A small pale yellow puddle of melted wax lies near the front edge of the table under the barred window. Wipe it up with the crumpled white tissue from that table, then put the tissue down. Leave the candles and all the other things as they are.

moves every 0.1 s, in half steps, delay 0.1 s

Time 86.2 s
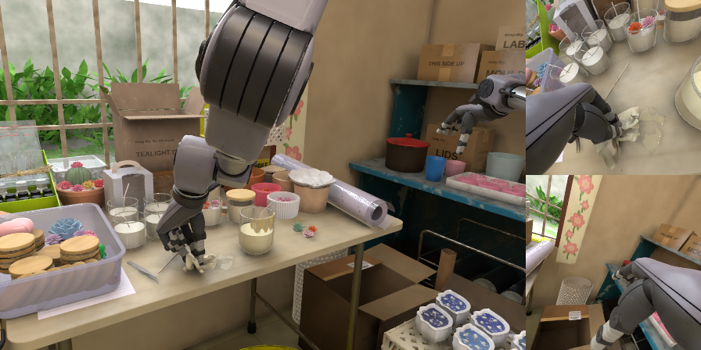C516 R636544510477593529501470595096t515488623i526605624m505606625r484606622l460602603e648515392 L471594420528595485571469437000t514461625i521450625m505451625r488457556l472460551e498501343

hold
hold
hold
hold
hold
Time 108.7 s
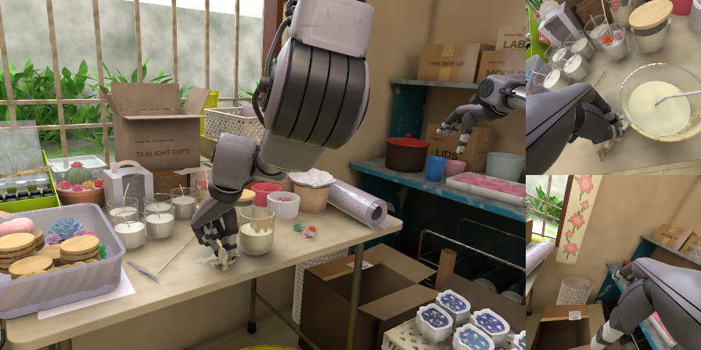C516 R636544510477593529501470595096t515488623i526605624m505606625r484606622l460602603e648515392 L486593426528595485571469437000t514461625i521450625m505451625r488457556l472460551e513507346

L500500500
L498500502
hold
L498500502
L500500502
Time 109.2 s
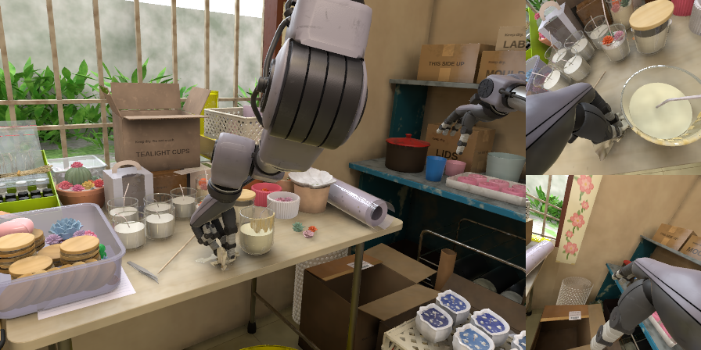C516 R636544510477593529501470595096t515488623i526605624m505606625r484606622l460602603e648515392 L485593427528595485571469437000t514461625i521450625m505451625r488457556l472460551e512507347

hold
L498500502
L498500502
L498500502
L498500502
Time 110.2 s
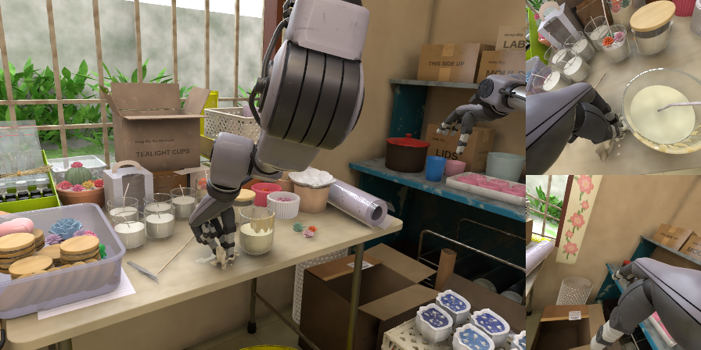C516 R636544510477593529501470595096t515488623i526605624m505606625r484606622l460602603e648515392 L485593428528595485571469437000t514461625i521450625m505451625r488457556l472460551e512507348

hold
L498500504
hold
hold
L498500502
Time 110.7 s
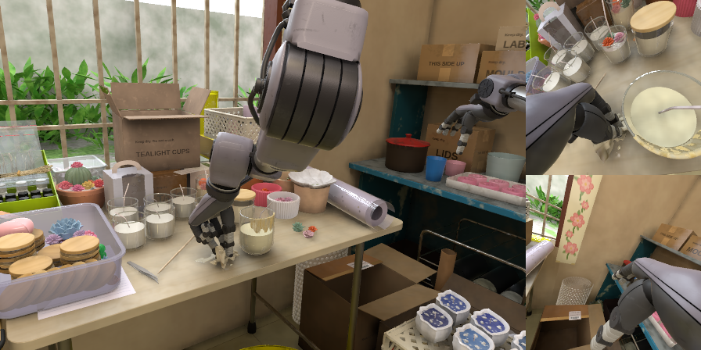C516 R636544510477593529501470595096t515488623i526605624m505606625r484606622l460602603e648515392 L485593428528595485571469437000t514461625i521450625m505451625r488457556l472460551e512508348

hold
L498500504
hold
L498500502
L498500502
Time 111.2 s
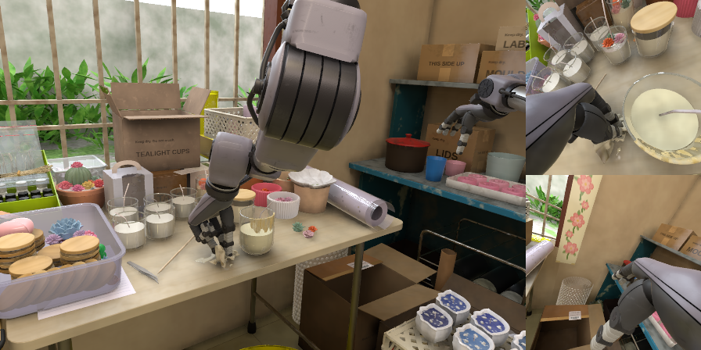C516 R636544510477593529501470595096t515488623i526605624m505606625r484606622l460602603e648515392 L484593429528595485571469437000t514461625i521450625m505451625r488457556l472460551e511508349

L498500502
L498500502
L498500502
hold
L498500502
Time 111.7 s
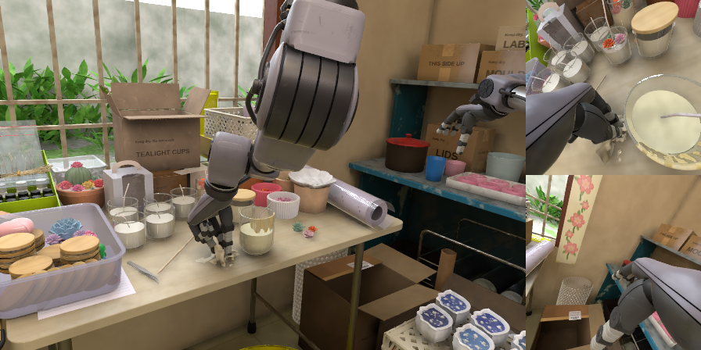C516 R636544510477593529501470595096t515488623i526605624m505606625r484606622l460602603e648515392 L484593430528595485571469437000t514461625i521450625m505451625r488457556l472460551e511508349

L498500502
L498500504
hold
L498500502
L498500502
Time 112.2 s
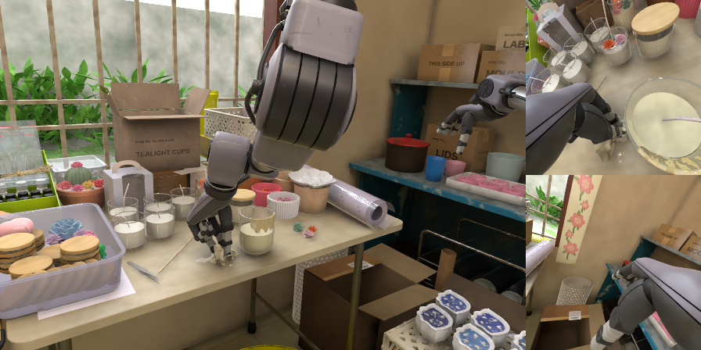C516 R636544510477593529501470595096t515488623i526605624m505606625r484606622l460602603e648515392 L483593430528595485571469437000t514461625i521450625m505451625r488457556l472460551e511508350

hold
L498500502
L498500502
L498498502
L498498502
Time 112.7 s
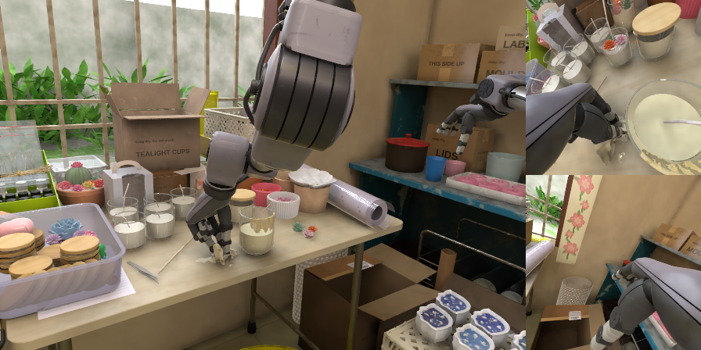C516 R636544510477593529501470595096t515488623i526605624m505606625r484606622l460602603e648515392 L483593431528595485571469437000t514461625i521450625m505451625r488457556l472460551e510508350

L498500502
L498500504
hold
L498500502
hold
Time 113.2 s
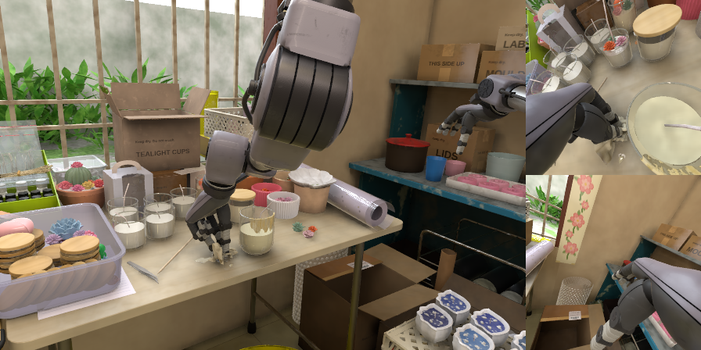C516 R636544510477593529501470595096t515488623i526605624m505606625r484606622l460602603e648515392 L482593431528595485571469437000t514461625i521450625m505451625r488457556l472460551e510508351

L498500502
L498500502
L498500502
L498500502
L498500502
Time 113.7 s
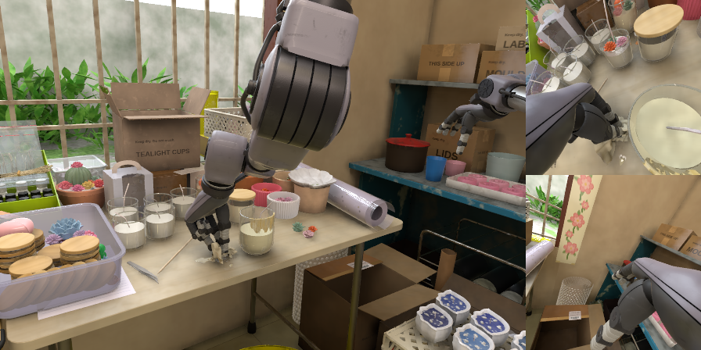C516 R636544510477593529501470595096t515488623i526605624m505606625r484606622l460602603e648515392 L482593432528595485571469437000t514461625i521450625m505451625r488457556l472460551e509508351

L498500502
L498500502
L498500502
L498500502
L498500502
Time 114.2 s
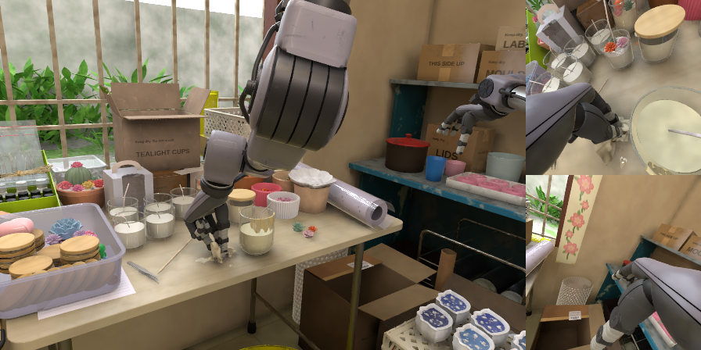C516 R636544510477593529501470595096t515488623i526605624m505606625r484606622l460602603e648515392 L481593432528595485571469437000t514461625i521450625m505451625r488457556l472460551e509509352

L498500502
L498500502
L496500502
hold
L498500502
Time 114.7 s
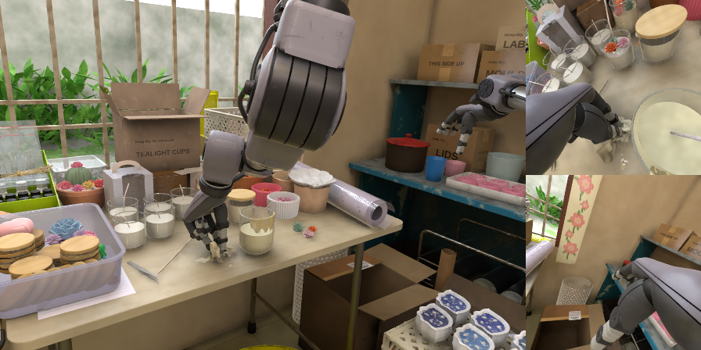C516 R636544510477593529501470595096t515488623i526605624m505606625r484606622l460602603e648515392 L481593433528595485571469437000t514461625i521450625m505451625r488457556l472460551e509509352

L498500502
L498500502
hold
hold
hold
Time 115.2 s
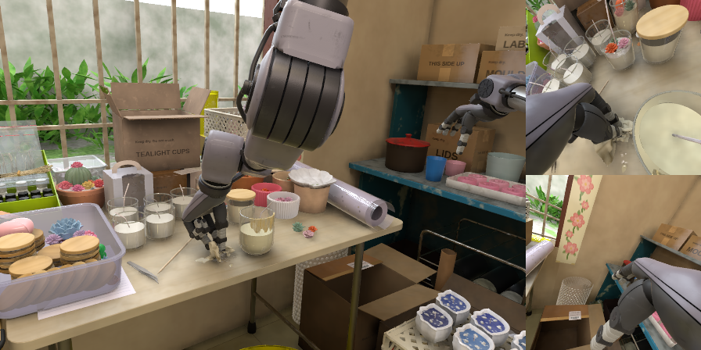C516 R636544510477593529501470595096t515488623i526605624m505606625r484606622l460602603e648515392 L480593433528595485571469437000t514461625i521450625m505451625r488457556l472460551e508509353

hold
L498500500
hold
L498500500
hold
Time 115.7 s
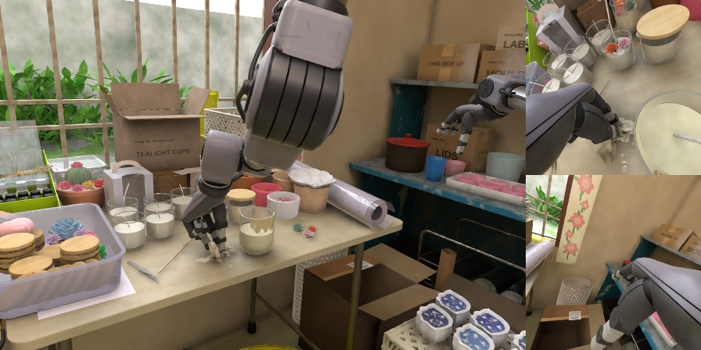C516 R636544510477593529501470595096t515488623i526605624m505606625r484606622l460602603e648515392 L480593433528595485571469437000t514461625i521450625m505451625r488457556l472460551e508509353

L498500500
hold
hold
hold
L498500500
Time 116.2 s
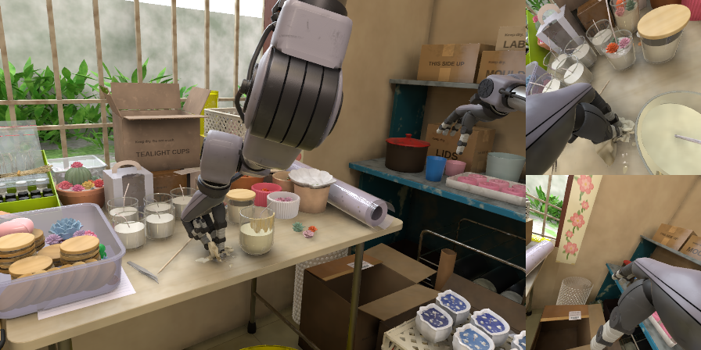C516 R636544510477593529501470595096t515488623i526605624m505606625r484606622l460602603e648515392 L480593433528595485571469437000t514461625i521450625m505451625r488457556l472460551e508509353

hold
hold
hold
L498500500
hold
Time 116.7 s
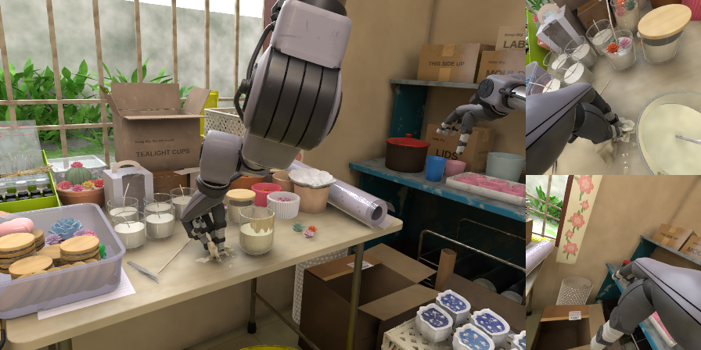C516 R636544510477593529501470595096t515488623i526605624m505606625r484606622l460602603e648515392 L479593433528595485571469437000t514461625i521450625m505451625r488457556l472460551e507509353

hold
L500500498
hold
L498500498
L498500500
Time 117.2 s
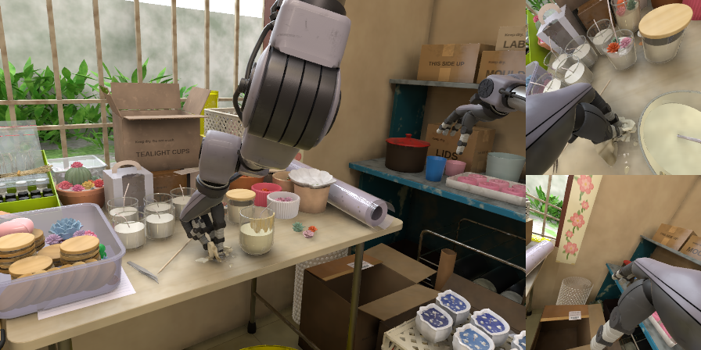C516 R636544510477593529501470595096t515488623i526605624m505606625r484606622l460602603e648515392 L479593433528595485571469437000t514461625i521450625m505451625r488457556l472460551e507508353

hold
hold
hold
L498500500
hold
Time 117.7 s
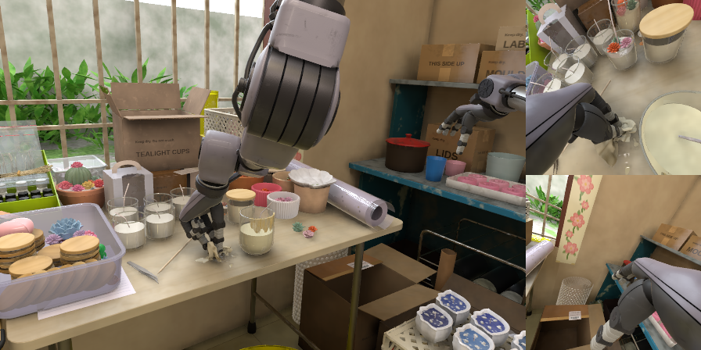C516 R636544510477593529501470595096t515488623i526605624m505606625r484606622l460602603e648515392 L479593433528595485571469437000t514461625i521450625m505451625r488457556l472460551e507508353

L498500498
hold
hold
hold
L498500500
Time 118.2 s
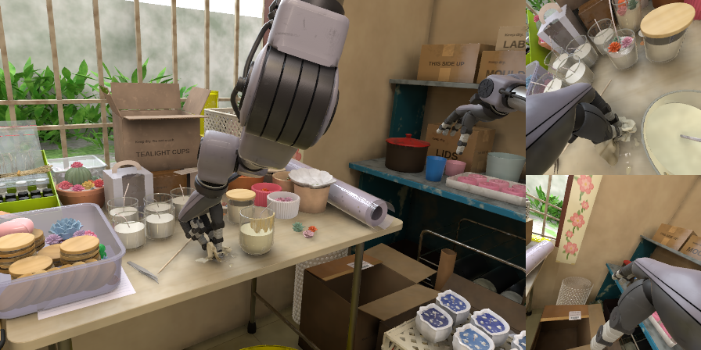C516 R636544510477593529501470595096t515488623i526605624m505606625r484606622l460602603e648515392 L478593433528595485571469437000t514461625i521450625m505451625r488457556l472460551e507508353

hold
hold
hold
L498500498
hold
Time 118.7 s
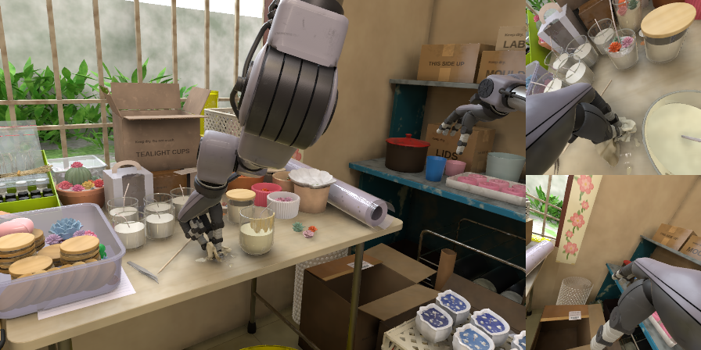C516 R636544510477593529501470595096t515488623i526605624m505606625r484606622l460602603e648515392 L478593433528595485571469437000t514461625i521450625m505451625r488457556l472460551e506508353

hold
hold
hold
L498500498
hold
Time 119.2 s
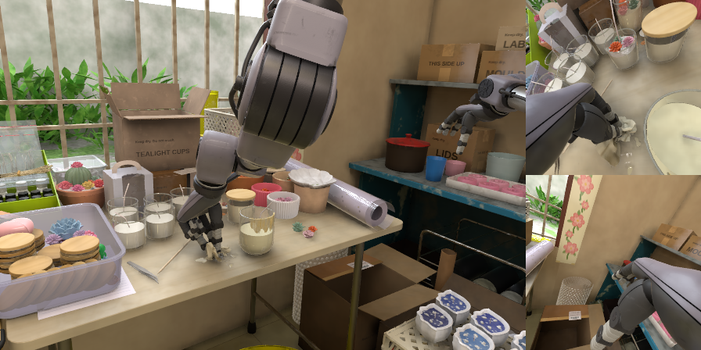C516 R636544510477593529501470595096t515488623i526605624m505606625r484606622l460602603e648515392 L478593433528595485571469437000t514461625i521450625m505451625r488457556l472460551e506508352

hold
hold
hold
L498500500
hold
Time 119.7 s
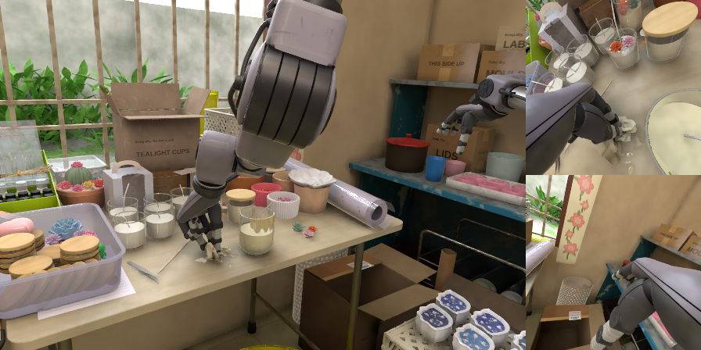C516 R636544510477593529501470595096t515488623i526605624m505606625r484606622l460602603e648515392 L478593432528595485571469437000t514461625i521450625m505451625r488457556l472460551e506508352

L498500498
hold
hold
hold
hold
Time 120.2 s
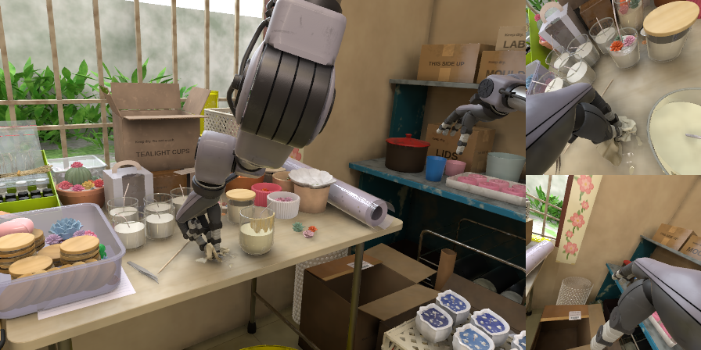C516 R636544510477593529501470595096t515488623i526605624m505606625r484606622l460602603e648515392 L477593432528595485571469437000t514461625i521450625m505451625r488457556l472460551e505508352

hold
L498500498
hold
hold
L498500500
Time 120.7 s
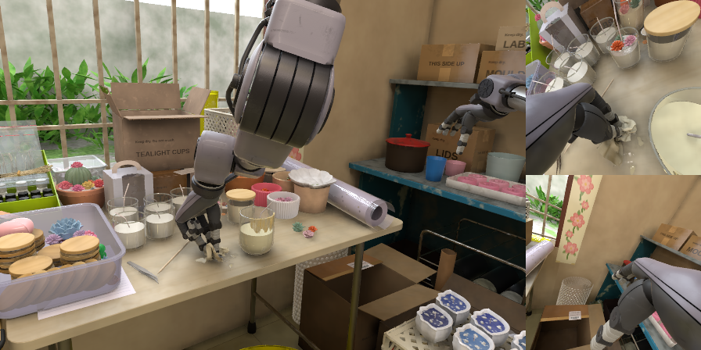C516 R636544510477593529501470595096t515488623i526605624m505606625r484606622l460602603e648515392 L477593432528595485571469437000t514461625i521450625m505451625r488457556l472460551e505508352

L498500498
hold
hold
L498500498
hold
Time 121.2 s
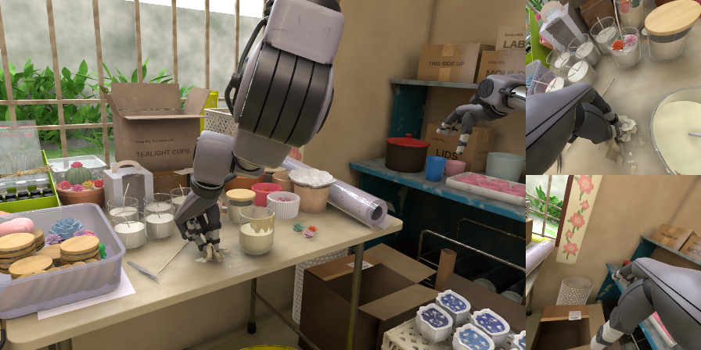C516 R636544510477593529501470595096t515488623i526605624m505606625r484606622l460602603e648515392 L477593432528595485571469437000t514461625i521450625m505451625r488457556l472460551e505508352

hold
hold
L498500498
hold
hold
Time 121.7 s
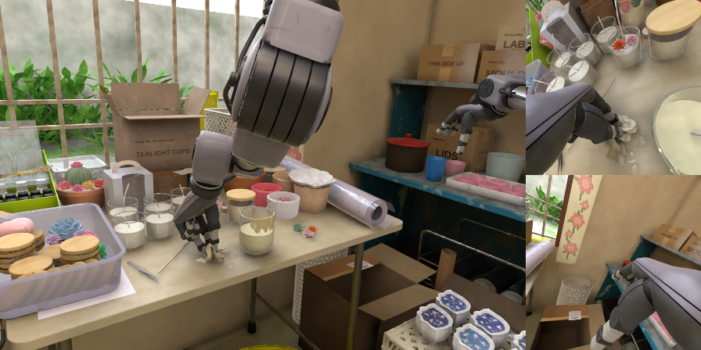C516 R636544510477593529501470595096t515488623i526605624m505606625r484606622l460602603e648515392 L476593431528595485571469437000t514461625i521450625m505451625r488457556l472460551e504507352

L500500500
hold
L498500498
hold
L498500498
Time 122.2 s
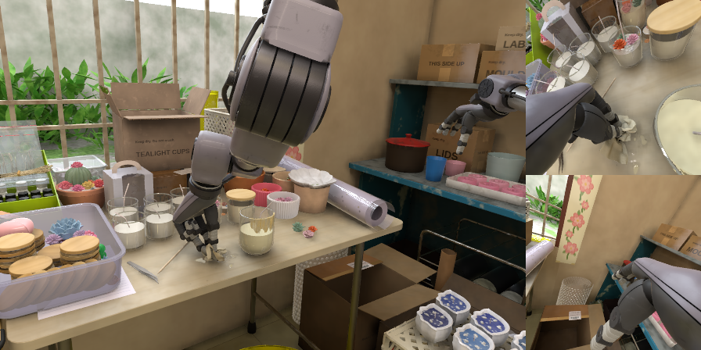C516 R636544510477593529501470595096t515488623i526605624m505606625r484606622l460602603e648515392 L476593431528595485571469437000t514461625i521450625m505451625r488457556l472460551e504507351

hold
hold
L498500498
hold
hold
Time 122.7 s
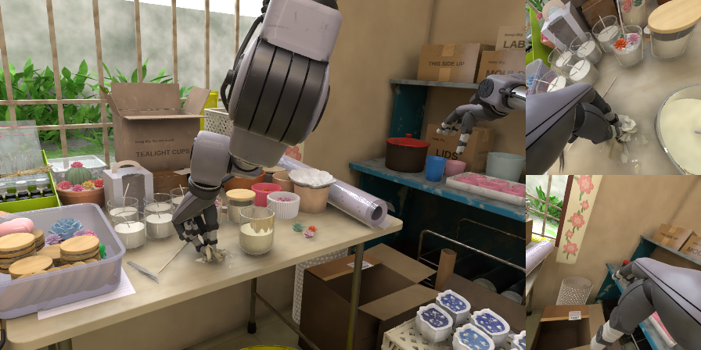C516 R636544510477593529501470595096t515488623i526605624m505606625r484606622l460602603e648515392 L475593430528595485571469437000t514461625i521450625m505451625r488457556l472460551e504507351

L498500500
hold
L498500498
hold
L498500498
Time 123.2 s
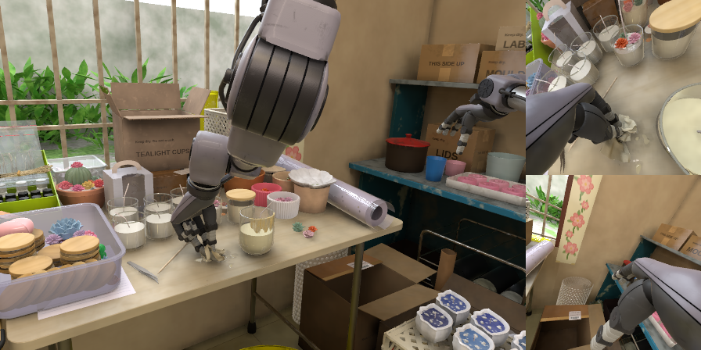C516 R636544510477593529501470595096t515488623i526605624m505606625r484606622l460602603e648515392 L475593430528595485571469437000t514461625i521450625m505451625r488457556l472460551e503507351

hold
hold
L498500498
hold
hold
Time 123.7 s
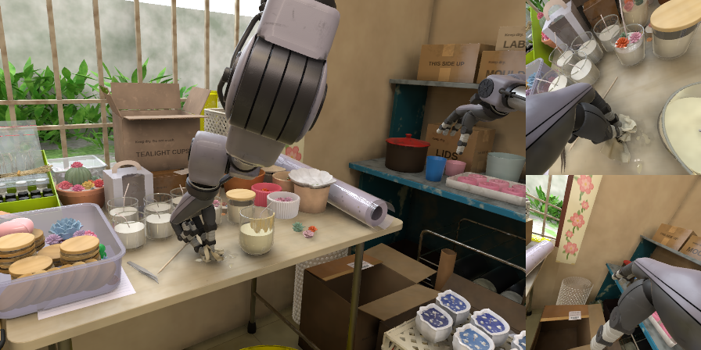C516 R636544510477593529501470595096t515488623i526605624m505606625r484606622l460602603e648515392 L475593430528595485571469437000t514461625i521450625m505451625r488457556l472460551e503506351

hold
L498500498
hold
L498500498
hold
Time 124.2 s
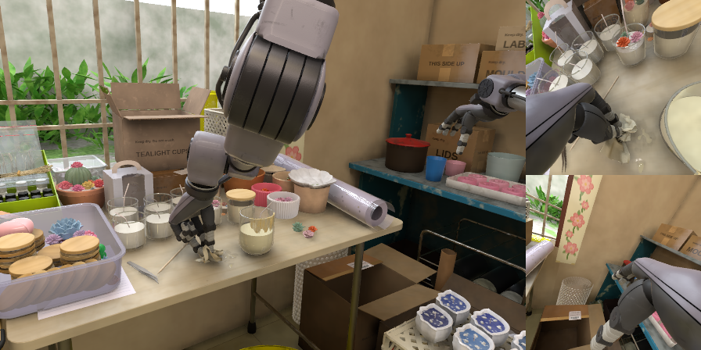C516 R636544510477593529501470595096t515488623i526605624m505606625r484606622l460602603e648515392 L474593430528595485571469437000t514461625i521450625m505451625r488457556l472460551e503506350

L498500498
hold
hold
hold
L498500498
